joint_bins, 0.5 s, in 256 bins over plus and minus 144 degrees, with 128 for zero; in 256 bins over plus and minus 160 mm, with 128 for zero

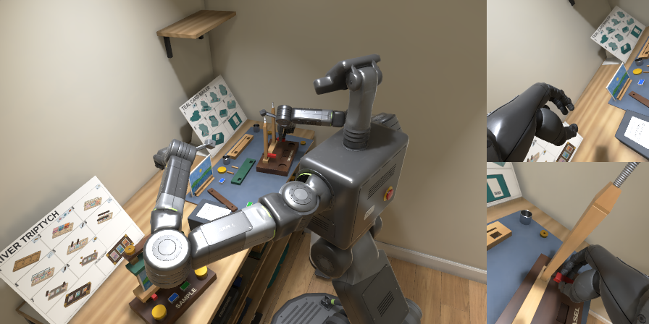R joints 56 45 -61 82 28 -87 99, 572 -378 928, 13 5 -99, 42 -91 1, 9, tips 16 35 124, 24 59 125, 7 59 125, -10 43 56, -22 42 51. L joints 109 78 -94 124 69 -58 41, 457 291 1176, 26 -5 -97, -94 20 -26, 24, tips 15 -27 124, 24 -66 125, 6 -66 125, -10 -41 66, -22 -40 59. Torso joints 374. Base. Camera -373 720 1860, 60 -53 -59, -70 -71 -7

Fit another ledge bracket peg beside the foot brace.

129 126 128 126 128 128 127 0 128 128 128 128 128 128 128 128 128 128 128 128 128 128 128 128 128 128 128 128 128 128 64 128 128 128 128 128 128 128 128 128 128 128 128 128 128 128 128 128 128 128
